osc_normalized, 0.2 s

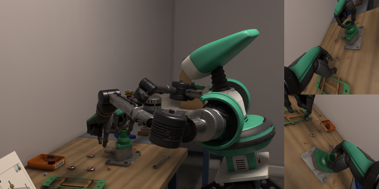R 488 2 122, -1 2 -100, 94 35 0, 14, tips 15 27 124, 15 67 125, 7 45 62, -10 43 56, -22 42 51. L 493 216 136, 1 0 -100, -71 70 0, 15, tips 15 -26 124, 15 -68 126, 6 -44 74, -10 -40 66, -21 -39 59. Base. Camera -102 1554 575, 31 -94 -17, -95 -31 1

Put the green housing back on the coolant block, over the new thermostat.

[0.003, -0.005, -0.003, 0.000, 0.000, 0.000, 0.99, -0.003, -0.021, 0.012, -0.002, 0.012, 0.011, 0.000, 0.000, 0.000, 0.000, 0.000, 0.000, 0.000, 0.000, 0.000, 0.000, 0.000, 0.000, 0.000, 0.000, 0.000, 0.70, 0.000, 0.000, 0.000, 0.000, 0.000, 0.000, 0.000, 0.000, 0.000, 0.000, 0.000, 0.000, 0.000, 0.000, 0.000, 0.000, 0.000, 0.000]
